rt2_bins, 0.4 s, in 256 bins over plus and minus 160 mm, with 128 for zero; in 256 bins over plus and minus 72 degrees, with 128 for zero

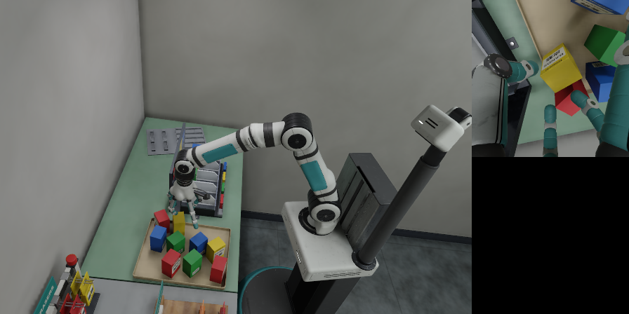R 581 -135 148, 0 -1 -100, 100 6 0, 58, tips 0 -37 147, 113 -37 129, 22 30 147, -22 30 147, -113 -37 129. Base. Camera 654 774 1228, -21 -73 -65, -98 16 13

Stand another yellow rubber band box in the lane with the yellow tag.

0 138 139 117 128 129 129 161 128 128 128 128 128 128 128 128 128 128 128 128 128 128 128 128 128 128
